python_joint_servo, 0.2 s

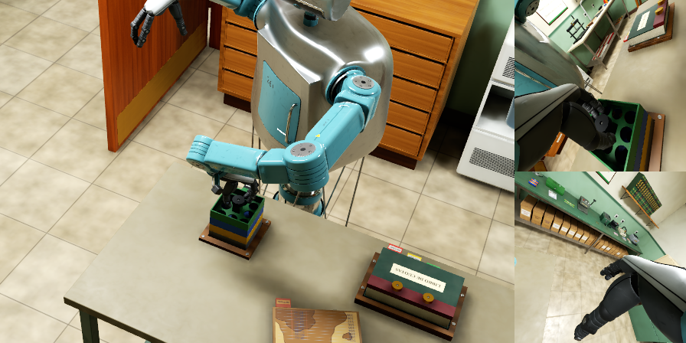R joints 122 14 -61 87 75 -115 66, 470 -51 517, 0 0 -100, 100 0 0, 96, tips 15 -12 123, 21 106 124, 4 106 125. L joints 100 36 -111 101 121 -90 -123, 359 192 126, 0 0 -100, 100 -2 0, 42, tips 15 -18 124, 21 -75 125, 4 -76 126. Torso joints 310. Base. Camera 1111 1349 1530, -41 -60 -68, -86 50 9
right.servo_j([2.126, 0.245, -1.060, 1.512, 1.318, -2.003, 1.157])
right.gripper.move(0.096)
right.move_thumb(0.015, -0.012, 0.123)
right.move_index(0.021, 0.106, 0.124)
right.move_middle(0.004, 0.106, 0.125)
left.servo_j([1.750, 0.635, -1.938, 1.762, 2.116, -1.568, -2.139])
left.gripper.move(0.042)
left.move_thumb(0.015, -0.018, 0.124)
left.move_index(0.021, -0.075, 0.125)
left.move_middle(0.004, -0.076, 0.126)
torso.move(0.310)
base.move(0.000, 0.000, 0.000)

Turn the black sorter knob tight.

right.servo_j([2.130, 0.244, -1.059, 1.508, 1.319, -2.006, 1.156])
left.servo_j([1.756, 0.782, -1.939, 1.811, 2.193, -1.366, -1.835])
left.gripper.move(0.043)
torso.move(0.309)
